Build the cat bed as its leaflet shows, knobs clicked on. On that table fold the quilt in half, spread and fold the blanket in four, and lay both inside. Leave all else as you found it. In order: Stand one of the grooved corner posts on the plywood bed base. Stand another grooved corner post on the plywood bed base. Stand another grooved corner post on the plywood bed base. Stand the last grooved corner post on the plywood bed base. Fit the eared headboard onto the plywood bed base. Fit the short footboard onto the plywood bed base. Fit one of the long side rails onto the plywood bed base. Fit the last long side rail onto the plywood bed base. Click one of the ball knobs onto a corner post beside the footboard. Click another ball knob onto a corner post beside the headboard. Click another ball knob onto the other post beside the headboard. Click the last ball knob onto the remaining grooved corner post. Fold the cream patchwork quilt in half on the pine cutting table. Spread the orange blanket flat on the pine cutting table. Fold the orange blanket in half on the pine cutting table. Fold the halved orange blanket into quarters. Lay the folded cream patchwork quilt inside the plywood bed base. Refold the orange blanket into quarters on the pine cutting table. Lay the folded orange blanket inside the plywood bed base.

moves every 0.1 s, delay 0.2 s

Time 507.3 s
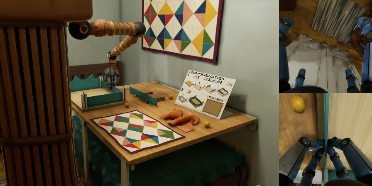C517 R442638756495600507402494520005t500488678i512502678m501513678r489499677e499513680 L246649721500600500598500520195t500610679i610500679m500390679r390500679e329586659

R499509499t507523484
R499507499t507523484
R499505499t507523484e497501504
Rt507523484e497500503
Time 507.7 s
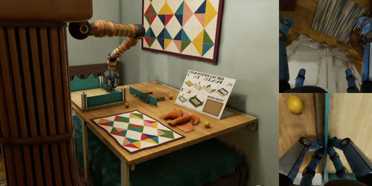C517 R442642756495600507402494520005t500488678i512502678m501513678r489499677e498516680 L246649721500600500598500520195t500610679i610500679m500390679r390500679e329586659

Rt507523484
Rt500523485i466498475m499467476r531501477
hold
Rt500517489i474498482m499474482r524501483
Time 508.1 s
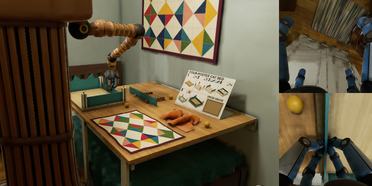C517 R442642756496600507402494520005t500488677i512502678m501513678r489499677e498516681 L246649721500600500598500520195t500610679i610500679m500390679r390500679e329585659

R499502499t500506497i490499495m499491495r508501496
R499500498t500499500i500499500m499500500r499501500
Rt500499500i501499500m499501500r498501500
Rt500499499i501499499m499501499r498501499
Rt500498499i501499499m499502499r498501500
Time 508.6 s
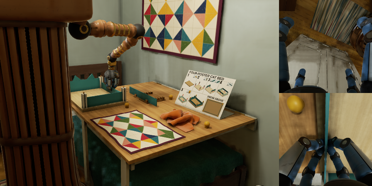C517 R442642757496600507402494520008t500487678i514503679m502514678r488498678e498516681 L246649721500600500598500520195t500610679i610500679m500390679r390500679e329586659

Rt500494499i506499499m498505499r494501500
Rt500491500i509498500m498509500r490502501
Rt500492501i509498500m498508501r490502501
Rt500496501i505499501m499505501r494501501
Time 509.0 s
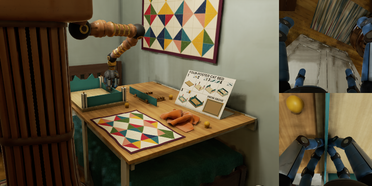C517 R442642756496600507402494520016t500482677i518502678m501518677r483499677e498516681 L246649721500600500598500520195t500610679i610500679m500390679r390500679e329586659

Ri501499501m500501501r498500501
R500499499m500500501
R500492499
R499484499
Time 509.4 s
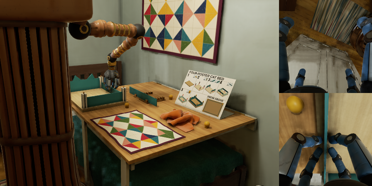C517 R442642756496600507402494520029t500476678i524500679m500524679r476500678e498516681 L246649721500600500598500520195t500610679i610500679m500390679r390500679e329586659

R499474499
R501467498e504477496 Le500498502
R513466496e509475489
R526471493e514479482
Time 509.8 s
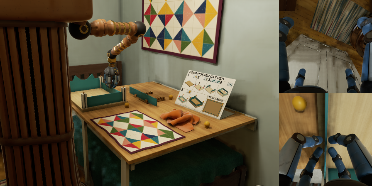C517 R443631756496600508402494521029t500476678i524500679m500524679r476500679e500509679 L246649721500600500598500520195t500610679i610500679m500390679r390500679e329586659

R538483491e516488479
R545495489499501500500e517496477
R548500489e517500476
R547501488e515500477
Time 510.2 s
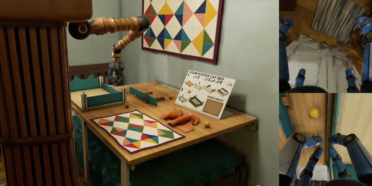C517 R458623753496600507402494521028t500476678i524500679m500524679r476500679e507502668 L246649721500600500598500520195t500610679i610500679m500390679r390500679e329585659

R547501488499501500500e514500477
R547500488e513500477
R547500488e511501480
R547501488500501499500e510503481
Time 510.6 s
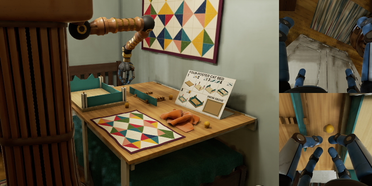C517 R479623747495600506403494522028t500476678i524500679m500524679r476500679e514502657 L246649721500600500598500520195t500610679i610500679m500390679r390500679e329585659

R546506486e510504479
R543511483e509508481
R535516483e507511485
R526519483
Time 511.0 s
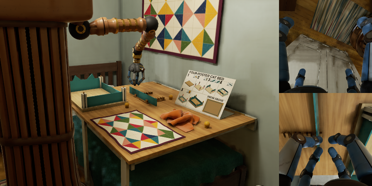C517 R500626741496600506403494523028t500476678i524500679m500524679r476500679e519505646 L246649721500600500598500520195t500610679i610500679m500390679r390500679e329585659

R518517486
R511511490
R505506494
hold
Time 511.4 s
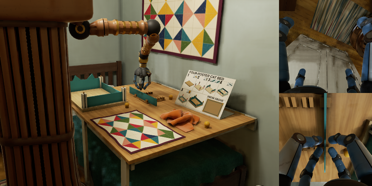C517 R509633735496600506403494523028t500476678i524500679m500524679r476500679e521509641 L246649721500600500598500520195t500610679i610500679m500390679r390500679e329585659

hold
hold
R499504499
R499508499
R499513499500501500500
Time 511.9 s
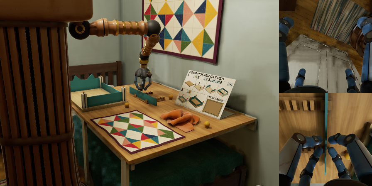C517 R509633735496600506403495523028t500476678i524500679m500524679r476500679e521509641 L246649721500600500598500520195t500610679i610500679m500390679r390500679e329585659

R499516499e497508508
R499518498
R499517498
R499513498
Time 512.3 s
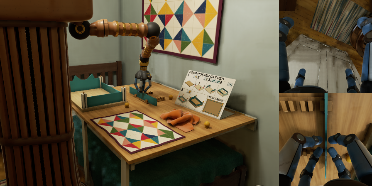C517 R509640735496600506403495524028t500476678i524500679m500524679r476500679e520514643 L246649721500600500598500520195t500610679i610500679m500390679r390500679e329585659

R499509499
R499505499
hold
hold
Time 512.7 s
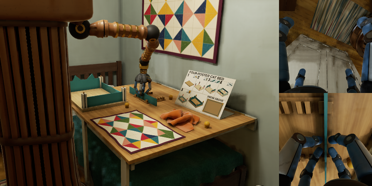C517 R509645735496600506403494524028t500476678i524500679m500524679r476500679e520518643 L246649721500600500598500520195t500610679i610500679m500390679r390500679e329585659

Rt500502500i497500500m500497500r502500500
Rt500504500i495500500m500495500r504500500
Ri495500500m500495500r504500500
Rt500504500i495500500m500494500r505500500
Rt500504500i495500500m500494500r505500500
